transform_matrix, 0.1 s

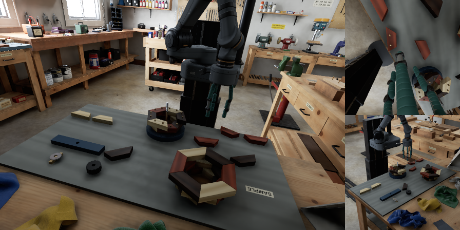R 322 129 115, 0 -1 -100, 92 39 0, 68. Base. Camera 1058 161 459, -85 -26 -47, -33 94 8
matrix: -0.395 0.919 0.002 0.322 0.919 0.395 -0.006 0.129 -0.006 -0.001 -1.000 0.115; gripper: 0.068
base: 0.000 0.000 0.000

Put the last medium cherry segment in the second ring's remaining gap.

matrix: -0.540 0.841 -0.001 0.310 0.841 0.540 0.004 0.174 0.004 0.001 -1.000 0.085
